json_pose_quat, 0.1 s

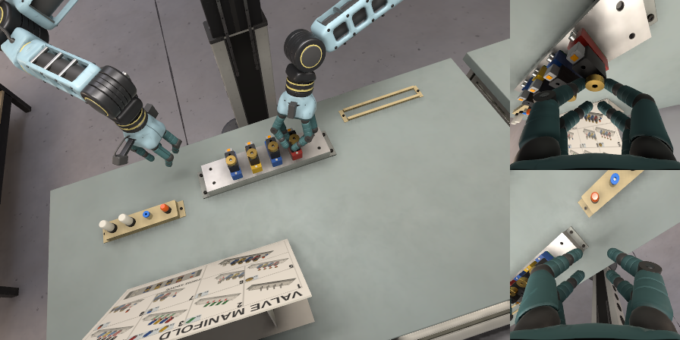R 413 -300 170, 0 0 -100, -61 -79 0, 33, tips 18 -24 131, 19 25 131, -19 25 131, -19 -24 131. L 468 6 118, 34 -26 -90, 62 78 0, 20, tips 19 18 131, 19 -18 131, -19 -10 128, -19 12 128. Base. Camera 834 -110 763, -45 1 -89, 29 95 -14
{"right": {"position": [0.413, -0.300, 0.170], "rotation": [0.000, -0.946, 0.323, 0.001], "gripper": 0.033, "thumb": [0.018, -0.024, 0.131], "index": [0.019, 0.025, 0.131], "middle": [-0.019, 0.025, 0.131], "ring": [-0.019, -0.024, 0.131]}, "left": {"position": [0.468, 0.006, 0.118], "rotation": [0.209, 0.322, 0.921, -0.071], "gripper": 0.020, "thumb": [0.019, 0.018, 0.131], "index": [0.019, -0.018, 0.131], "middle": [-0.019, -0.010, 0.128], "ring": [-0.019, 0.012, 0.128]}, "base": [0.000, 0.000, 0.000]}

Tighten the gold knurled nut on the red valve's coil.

{"right": {"index": [0.019, 0.024, 0.131]}, "left": {"position": [0.461, 0.001, 0.119], "rotation": [0.179, 0.577, 0.786, -0.129], "gripper": 0.005, "thumb": [0.019, 0.008, 0.128], "index": [0.019, -0.002, 0.126], "middle": [-0.019, -0.003, 0.126], "ring": [-0.019, 0.005, 0.126]}}
